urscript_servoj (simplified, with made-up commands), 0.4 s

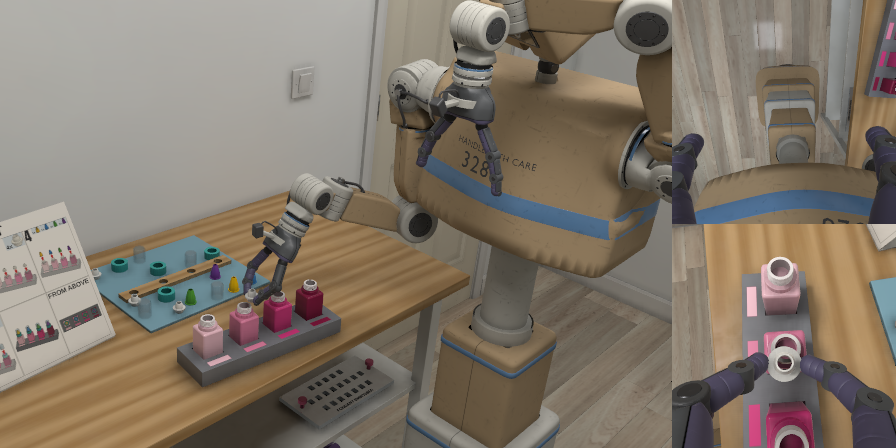R joints -5 -8 25 124 -28 -83 105, 379 -362 139, 53 -11 -84, -21 -98 0, 23, tips 0 -20 146, 0 20 146. L joints 154 -7 -108 87 -63 64 -81, 283 20 509, 0 0 -100, 0 -100 0, 126, tips 0 75 146, 0 -74 147. Torso joints 684. Base. Camera 1285 671 973, -67 -60 -44, -70 72 7
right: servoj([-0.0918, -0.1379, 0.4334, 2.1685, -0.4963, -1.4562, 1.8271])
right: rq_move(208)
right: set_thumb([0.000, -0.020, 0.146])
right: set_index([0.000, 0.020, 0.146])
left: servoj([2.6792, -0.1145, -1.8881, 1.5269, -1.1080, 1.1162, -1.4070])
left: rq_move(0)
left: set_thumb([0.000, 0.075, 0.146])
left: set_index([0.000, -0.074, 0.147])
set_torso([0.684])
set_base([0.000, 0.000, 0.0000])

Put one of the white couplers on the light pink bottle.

right: servoj([-0.0696, -0.0717, 0.3859, 2.1037, -0.4717, -1.4249, 1.8737])
right: rq_move(238)
right: set_thumb([0.000, -0.015, 0.145])
right: set_index([0.000, 0.012, 0.144])
left: servoj([2.6797, -0.1127, -1.8863, 1.5295, -1.1085, 1.1154, -1.4055])
